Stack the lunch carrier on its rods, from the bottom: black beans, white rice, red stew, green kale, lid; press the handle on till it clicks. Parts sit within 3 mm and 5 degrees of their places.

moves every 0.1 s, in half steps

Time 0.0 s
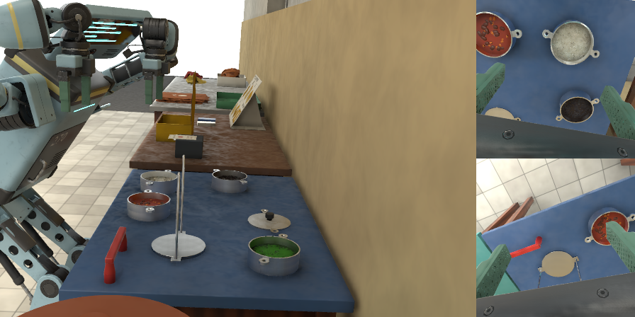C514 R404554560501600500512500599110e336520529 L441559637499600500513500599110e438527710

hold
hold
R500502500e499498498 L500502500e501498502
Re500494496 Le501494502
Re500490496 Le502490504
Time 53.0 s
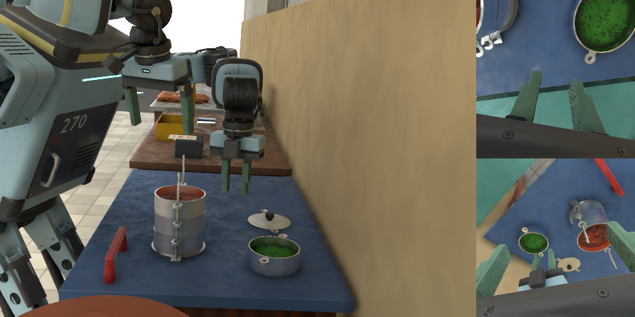C514 R468546479512597522413500548110e393489433 L505588510501600500594499466032e493525586

R504500505500494500500 L510508515500500500540
R510500510503488500500 L520518535500502500540
R516500518504480499500 L535528557500502500540
R520502522504474499500 L543534571498502501540
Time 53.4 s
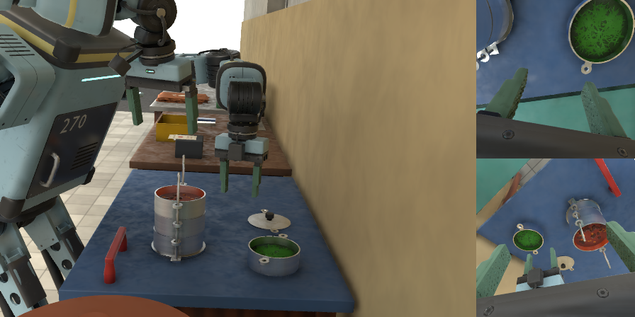C514 R470546481510596524409500541110e395489434 L509591517501600500594499465069e496527593

R524502524504470499500 L545538577500502503540e523514568
R525500526507468499500 L544536575501504502500e517510563
R524500527507468499500 L535528561
R524500527506468498500 L526520543
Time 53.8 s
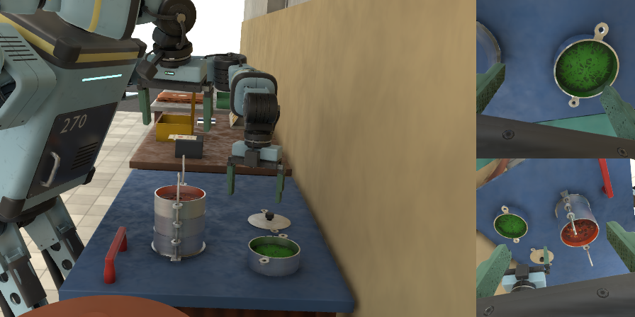C514 R475546486505595530402499518110e404490436 L518598532500600500593500463109e500530606

R524502527506466498500 L513514523
R525500526507466499500
R523502523507470499500e543520509
R520502522504474499500e539528505
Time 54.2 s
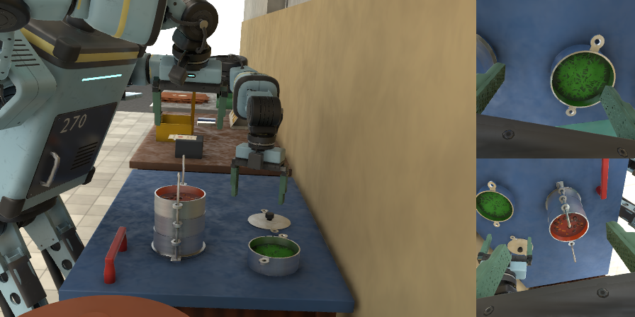C514 R480546492497594535400499494110e413493438 L520600535500600500593500463109e501531609

R515502516504478499500
R511500511503484500500
R505500506502492499500
hold
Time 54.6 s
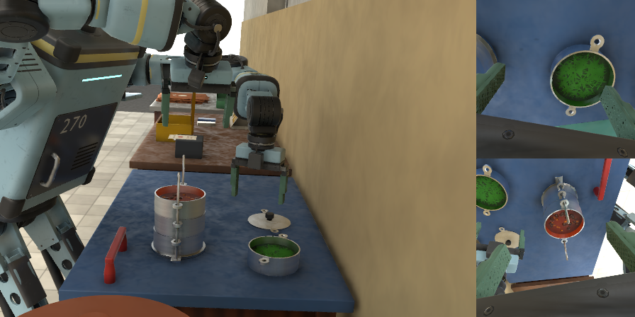C514 R483546494493593536402500482110e418495440 L520600535500600500593500463109e501531608

R500500500
hold
L499504498500500500460
L497516492500500500460
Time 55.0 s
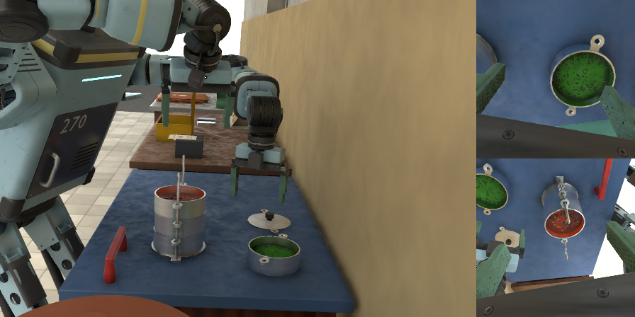C514 R483546494494593536402501482110e418495440 L520600535500600500593500463104e501531608

L495530484500500500460
L493550475500500500460
R500500500 L490564467500502500460
L490568467500502500471e487534461
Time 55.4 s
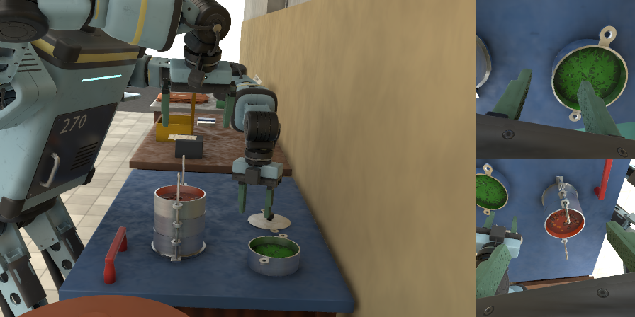C514 R483546495494593536402500482110e418495440 L518610530500600500593500462046e499537603

L492564473
L494556482
L495552491
L500544497
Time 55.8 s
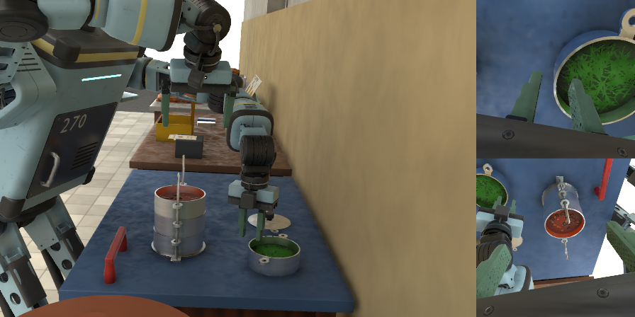C514 R483546495494593536402500482110e418495440 L517623526500600500593500462031e497544597

L500538500
L500522500
L500508500
hold
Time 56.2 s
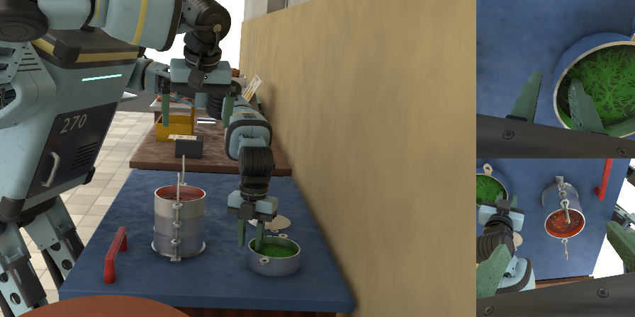C514 R483546495494593536402501482110e418495440 L517628525500600500593500462031e496548596

L500500500500500500468
hold
hold
hold
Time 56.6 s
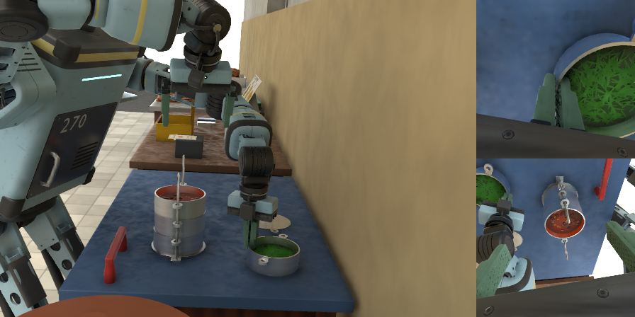C514 R483546495494593536402501482110e418495440 L517628525500600500593500462003e496548596

hold
hold
L498480501499496498500
L497456502499494498500
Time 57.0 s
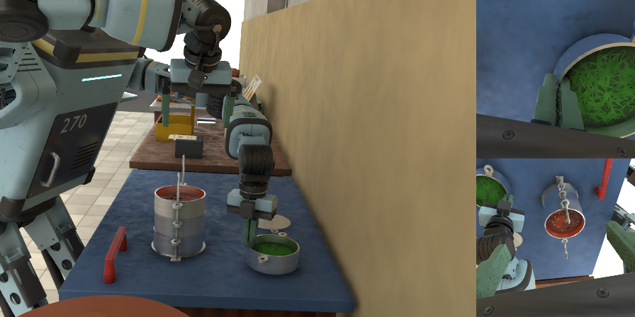C514 R483546494494593536402500482110e418495440 L516626526500600500593500464003e496547596

L489430506499492498500e513452520
L473416511500488500500e514442527
L458408518500486500500e514438537
L446408522498486501500e512440541
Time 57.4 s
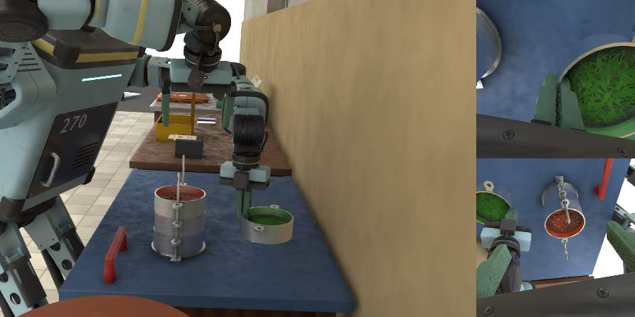C514 R483546494494593536402500482110e418495440 L510608529500600500596500472003e499536602

L441410526498486501500e508442539
L440410527500486500500e504444538
L433414525500486500500e500446533
L425422521501486502500e497452522
